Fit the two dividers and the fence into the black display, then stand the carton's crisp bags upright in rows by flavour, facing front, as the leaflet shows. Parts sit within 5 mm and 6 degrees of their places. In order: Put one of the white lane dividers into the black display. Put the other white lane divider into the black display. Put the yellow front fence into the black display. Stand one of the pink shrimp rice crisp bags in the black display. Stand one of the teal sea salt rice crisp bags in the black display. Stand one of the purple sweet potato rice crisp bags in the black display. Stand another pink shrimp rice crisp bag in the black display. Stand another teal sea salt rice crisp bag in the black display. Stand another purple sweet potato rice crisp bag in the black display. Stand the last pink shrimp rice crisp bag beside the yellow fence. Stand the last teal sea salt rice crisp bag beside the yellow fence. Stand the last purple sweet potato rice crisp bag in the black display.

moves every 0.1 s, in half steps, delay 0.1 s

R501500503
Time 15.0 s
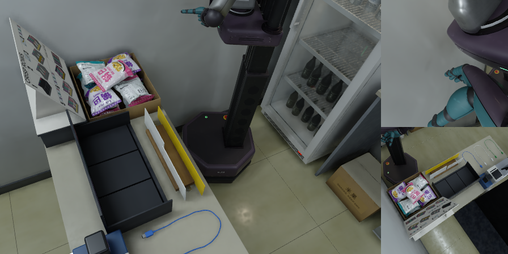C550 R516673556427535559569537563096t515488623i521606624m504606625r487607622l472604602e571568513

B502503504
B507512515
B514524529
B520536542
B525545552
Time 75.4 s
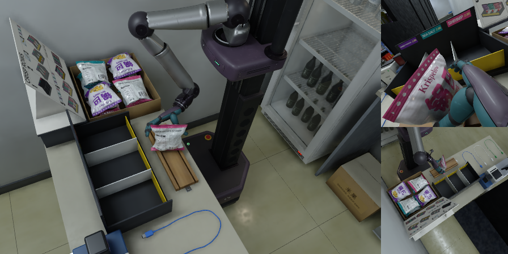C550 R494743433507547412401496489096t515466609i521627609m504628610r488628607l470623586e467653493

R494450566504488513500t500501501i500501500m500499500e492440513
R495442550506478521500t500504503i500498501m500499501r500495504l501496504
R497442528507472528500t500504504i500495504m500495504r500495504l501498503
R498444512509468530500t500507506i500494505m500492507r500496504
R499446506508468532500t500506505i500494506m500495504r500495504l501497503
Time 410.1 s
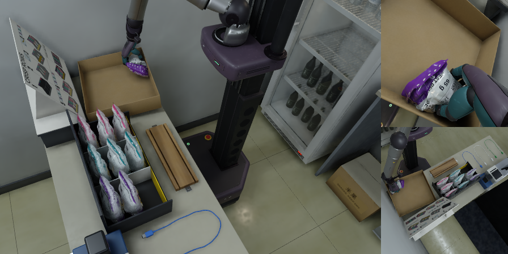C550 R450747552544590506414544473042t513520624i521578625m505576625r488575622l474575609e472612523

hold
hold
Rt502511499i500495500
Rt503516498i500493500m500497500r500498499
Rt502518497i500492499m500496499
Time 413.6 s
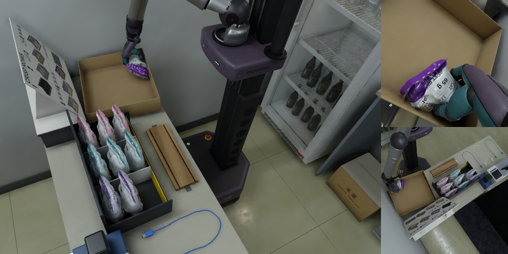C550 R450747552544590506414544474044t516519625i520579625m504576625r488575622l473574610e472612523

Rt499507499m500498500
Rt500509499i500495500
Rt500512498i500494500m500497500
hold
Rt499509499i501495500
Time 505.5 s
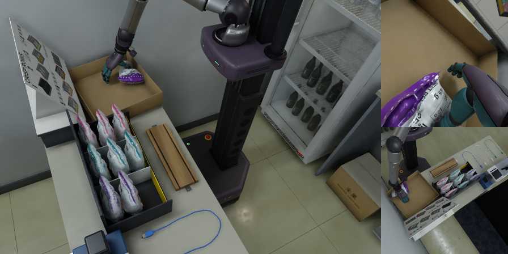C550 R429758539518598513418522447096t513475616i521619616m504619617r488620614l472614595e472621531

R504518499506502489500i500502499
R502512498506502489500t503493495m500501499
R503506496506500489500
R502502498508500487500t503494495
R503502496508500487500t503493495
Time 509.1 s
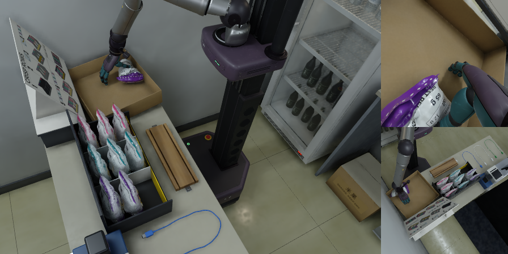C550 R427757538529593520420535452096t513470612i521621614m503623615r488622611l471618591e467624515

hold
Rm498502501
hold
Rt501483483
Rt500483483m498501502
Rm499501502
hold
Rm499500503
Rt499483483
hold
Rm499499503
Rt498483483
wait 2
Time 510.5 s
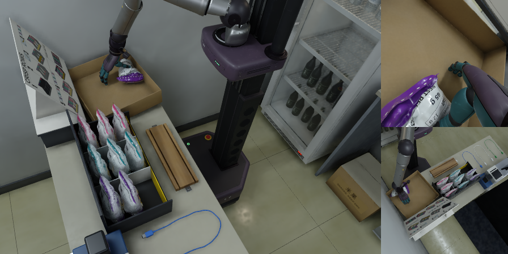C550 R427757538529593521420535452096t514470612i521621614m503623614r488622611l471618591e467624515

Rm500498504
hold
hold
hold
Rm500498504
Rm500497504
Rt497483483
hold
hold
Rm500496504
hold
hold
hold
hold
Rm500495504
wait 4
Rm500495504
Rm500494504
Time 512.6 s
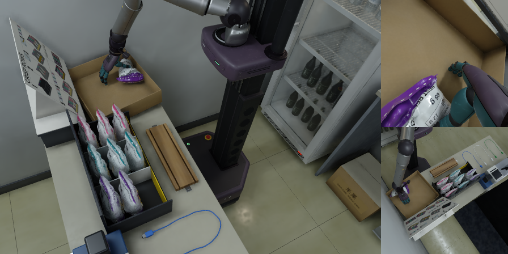C550 R427757538529594520420535452096t514469611i521621614m504623615r488622611l471618591e467624515

hold
Rm501494504
hold
R512510500510494479500m501494505
R510508500513494476500t496484483
R510506500513494472500
R509506498516494470500m501493505
R509508498516494470500
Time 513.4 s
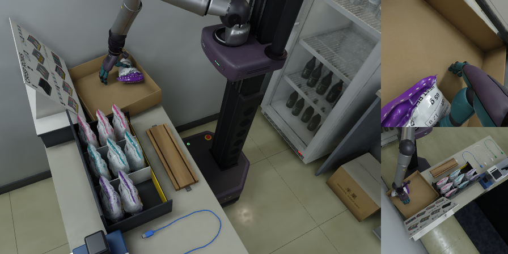C550 R427756538531593521420537453096t514469611i521621614m504623614r488622611l471618591e467624512

R509510498516492468500
R510512500516490468500t497483483m500493506
hold
Rt497483483m499493507
hold
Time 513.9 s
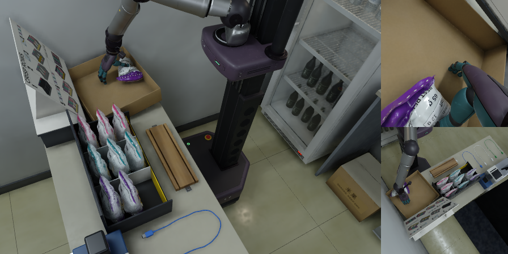C550 R426755537535591524421542456096t515470612i521621614m505622614r488622611l471618591e466625507

Rm498493507
hold
Rm498493507
hold
Rm498493508
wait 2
Rm497493507
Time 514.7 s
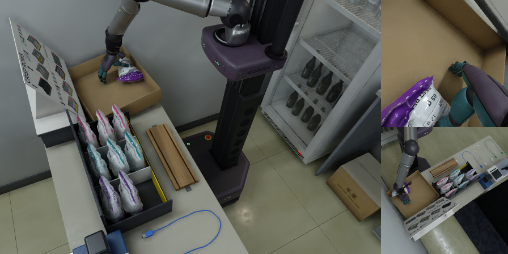C550 R426754537535591523420541457096t515470612i521621614m505622615r488622611l471618591e466624507

hold
hold
Rm497493506
Rt495484483
Rm497493506
hold
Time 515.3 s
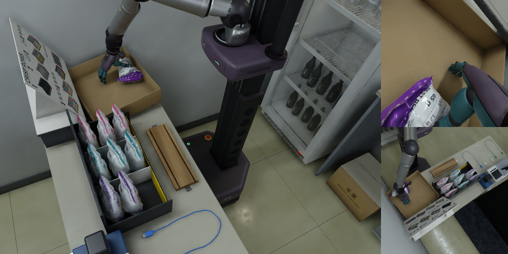C550 R426754537535591523420541457096t516470612i521621614m505622616r488622611l471618591e466624507

Rt495483483
hold
Rm497493505
R513522506508484477500
R517522509505484483500
R519524509502486488500
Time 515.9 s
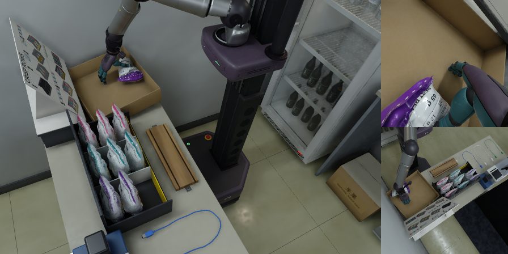C550 R426755537534591522420540456096t516469612i521621614m503621616r488622611l471618591e466624507

R520522512501488494500
R521518510498490498500
R519514509498492500500e502506525
R519510508496496501500m501493504
R517506507495498503500t494486485m502494502
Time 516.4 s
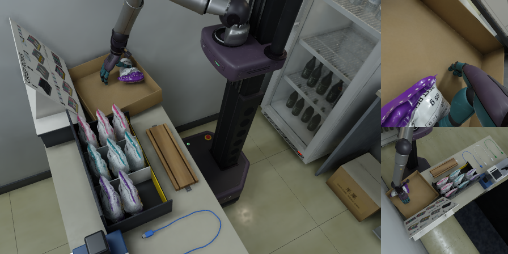C550 R428757538525595518419531450096t516467610i521621614m501621618r487622611l471618591e468622518

R513504506498498502500
Rm502498500
Rm502501498
R504498501m502503497
Rm501504497
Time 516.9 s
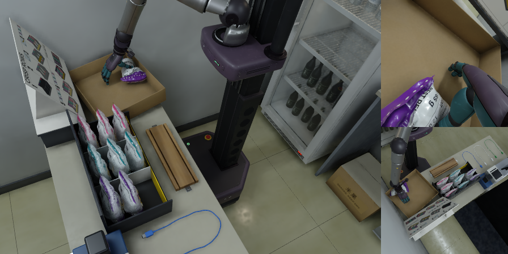C550 R429758538523596515418527449096t516465608i521621614m504617618r488622611l471618591e470622525

Rm500504498
R502498502502496498500m500503499
hold
hold
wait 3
Rt494488487
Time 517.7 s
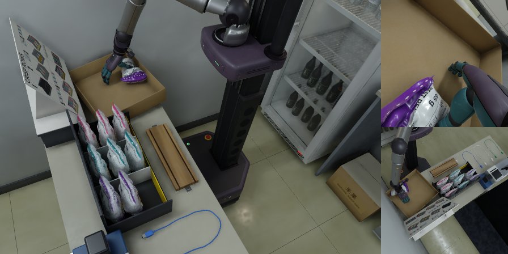C550 R429758538523596516419528449096t516465608i521621614m504621616r488622611l471618591e469622525

hold
hold
hold
hold
Rt499494495
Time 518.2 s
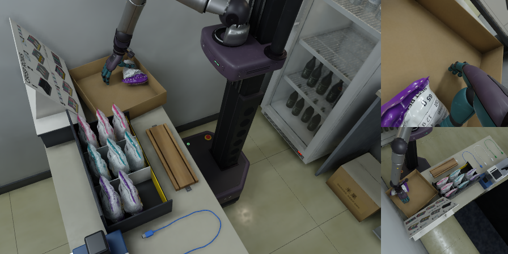C550 R429758539523596516419528449096t511463604i521621614m504621616r488622611l471618591e469622524

hold
Rt501494496
hold
Rt501497499
Rt501498499
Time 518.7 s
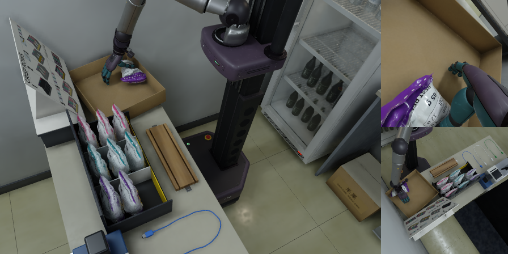C550 R429758539524596517419529448096t512463605i521621614m504621616r488622611l471618591e469622523

Rt501498498
Rt502503502
Rt499505504
Rt501507505
Rt501506505
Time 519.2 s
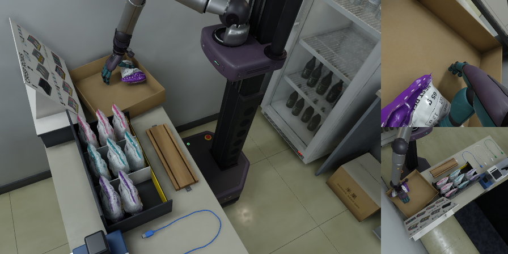C550 R429758539524596517420529448096t513466609i521621614m504621616r488622611l471618591e469622523

Rt502505503
hold
hold
hold
Rt500500501
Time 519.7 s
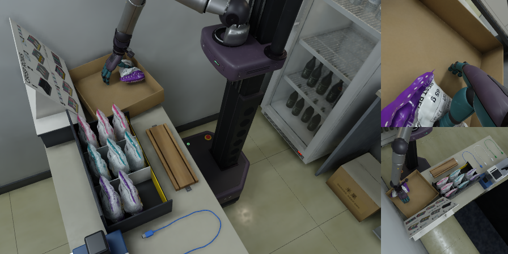C550 R429758539524596517419529448096t515471612i521621614m504622616r488622611l471618591e469622523

Rt499499500
Rt499498500m499500500
Rt499500500
Rt500502501
Rt500504502
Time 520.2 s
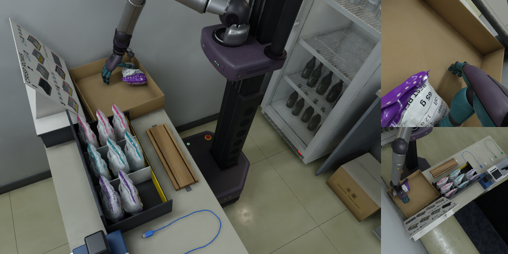C550 R429758539524596517419529448096t515469611i521621614m504622616r488622611l471618591e469622523

Rt500503501
hold
Rt499501500
Rt499499500
Rt499498500
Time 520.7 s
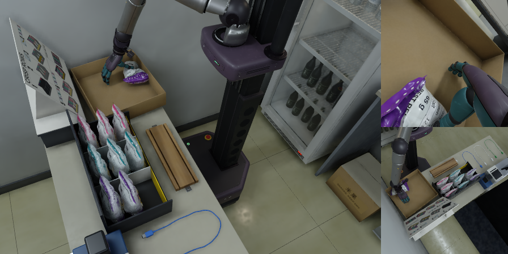C550 R429758539524596517419529448096t514470612i521621614m504622616r488622611l471618591e469622523

Rt500498499
hold
Rt500501500
hold
hold
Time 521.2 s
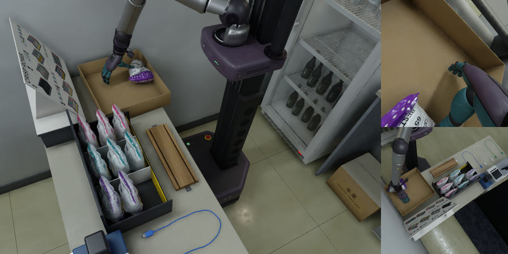C550 R429758539524596517420529448096t514467610i521621614m504622616r488622611l471618591e469622523

hold
hold
hold
hold
Rt500500501
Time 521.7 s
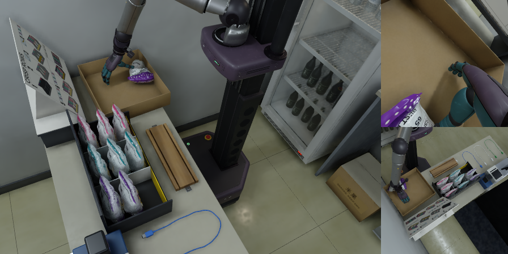C550 R429758539524596517419529448096t514468610i521621614m504622616r488622611l471618591e469622523

Rt499500500
hold
hold
R504498501
R515498505500504500500
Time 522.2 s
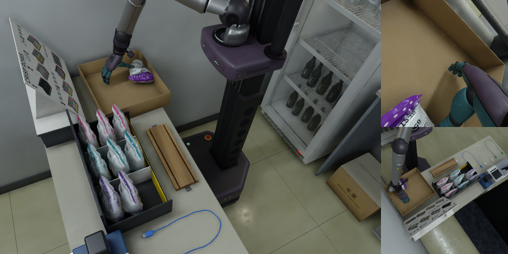C550 R429758539524596517420529448096t514467610i521621614m504622616r488622611l471618591e469622523

R527498509500506500500t501501501
R534498512500508500500
R536498515500508500500
R538500517500508500500
R538500517500508500500t502501500e513486531
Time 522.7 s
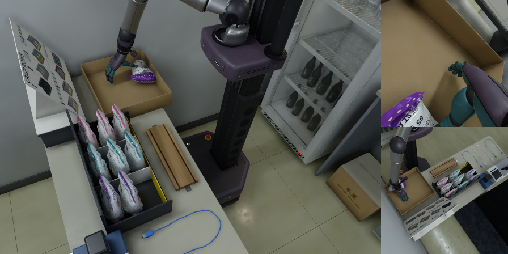C550 R435758541525596516417530452096t514467610i521621614m504622616r488622611l471618591e470620526

R536498517500508498500e512490533
R538498517500510498500e514488533
R536500515500508500500e514490533
R538500515500508500500t501500501
R538500515500508500500t501499500
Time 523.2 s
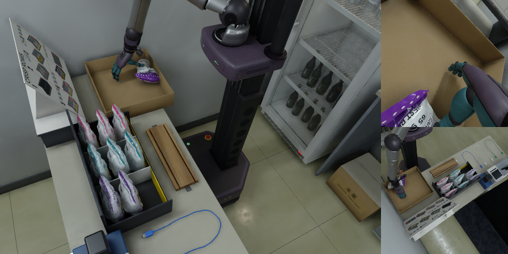C550 R442758544527595515415531457096t515468610i521621614m504622616r488622611l471618591e473617532

R538500515500510500500
R536498517500510500500t500499499
R536498517500508500500
R534500514500508500500
R530504512500506502500
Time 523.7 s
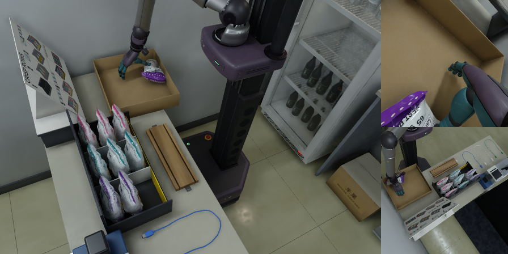C550 R450758548529595513413532463096t515466609i521621614m504622616r488622611l471618591e476615539

R523510508499506504500e520506544
R513514506e519512542
R508516503499502506500e514516535
R504518501497500506500t499501501e511516528
R504518501497500506500e508520524
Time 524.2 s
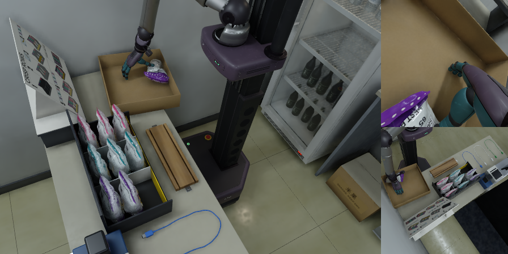C550 R453760549528595512411530466096t515466609i521621614m504622616r488622611l471618591e480616546

R504520501497500506500
R504522501499500506500m501501500
R506526501499500506500
R508524501
Rm500504501
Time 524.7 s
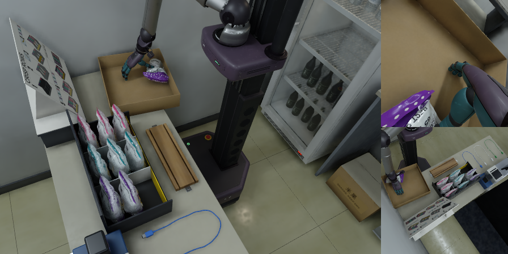C550 R452762549522597511409524465096t514466609i521621614m505619615r488622611l471618591e481619550

Rm499505501
Rm499506501
hold
Rm498507500
Rm498507500
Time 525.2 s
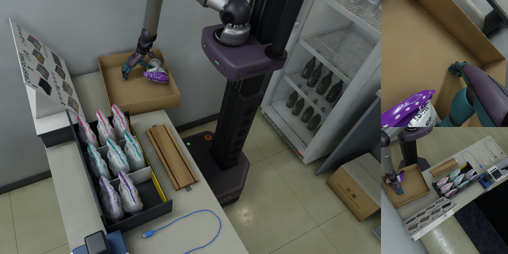C550 R453762549520597510409523465096t514466609i521621614m505619615r488622611l471618591e481620550

Rm498508500
Rm497508500
Rm497509500
hold
Rm497510499
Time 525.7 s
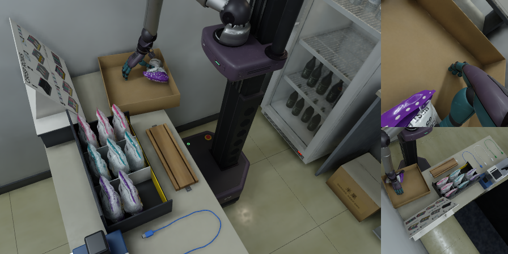C550 R453762549520597510409523465096t514466609i521621614m505620616r488622611l471618591e481619550

hold
Rm497510498
Rm497511498
hold
Rm496511497
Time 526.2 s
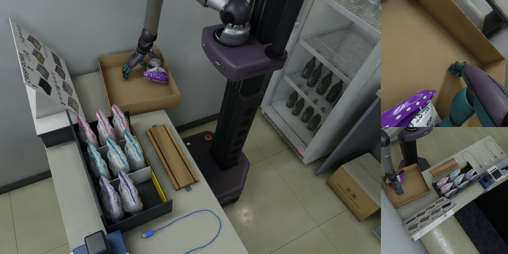C550 R453762549520597510409522465096t514466609i521621614m505620616r488622611l471618591e481619550

Rm496511497
hold
Rm497509498
Rm498506499
hold
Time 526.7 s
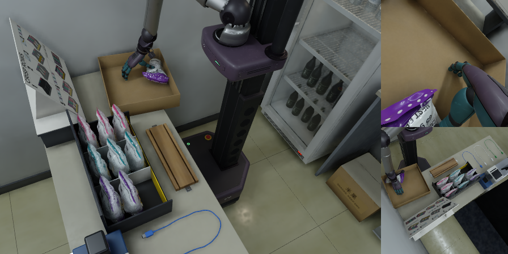C550 R453762549520597510409523465096t515466609i521621614m503625614r488622611l471618591e481620550

Rt499501500m498504499
Rm499503500
Rm499502501
Rt499502502m500501502
Rm500500502
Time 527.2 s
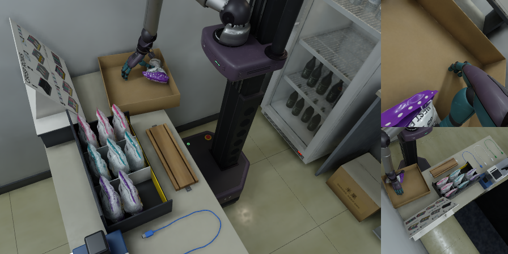C550 R453762549520597510409523465096t514465608i521621614m503626614r488622611l471618591e481620550

Rm500499502
Rm500499502
Rm500498502
hold
Rt501500500m500497503
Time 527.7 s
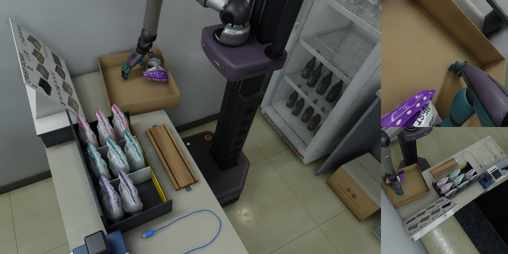C550 R452762549520597510409522465096t513467610i521621614m504625614r488622611l471618591e481620550

hold
Rt502500500m500497503
Rt503501501m500496503
Rt503501501
Rt504501501m500496503
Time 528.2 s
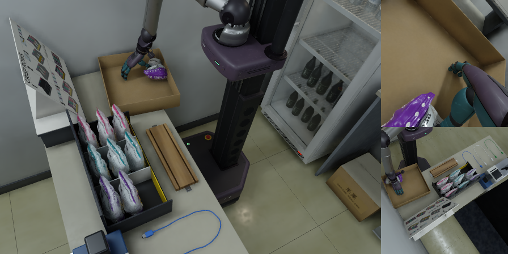C550 R452762549520597510409522465096t512466609i521621614m504624614r488622611l471618591e481620550

Rm500495504
Rt504501501
hold
Rm500495504
Rt504500500
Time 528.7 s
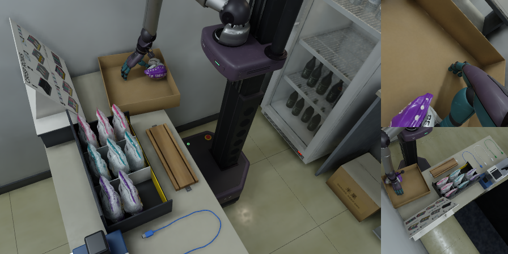C550 R452762549520598510409522465096t513467610i521621614m504623615r488622611l471618591e481620550

Rm500494504
Rt506499499
R515518497501502492500t509497498
Rt509496498
Rt508496498
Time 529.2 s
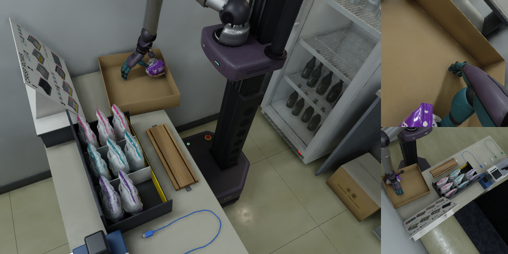C550 R451762550519598510409521464096t512469610i521621614m504623615r488622611l471618591e481620551

Rt507496497m500494503
Rt506496497
Rt506495496m499494503
hold
hold
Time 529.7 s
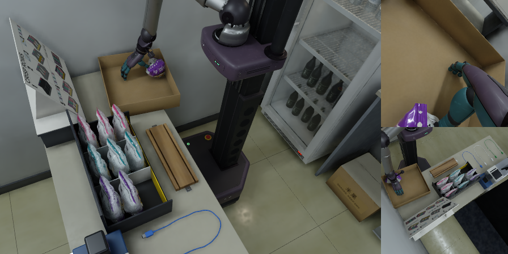C550 R451762549519598510409521464096t516466609i521621614m504621615r488622611l471618591e481620551

Rt503496497
Rt502496497m500496504
Rt501496496
Rt499496497
Rt500496496
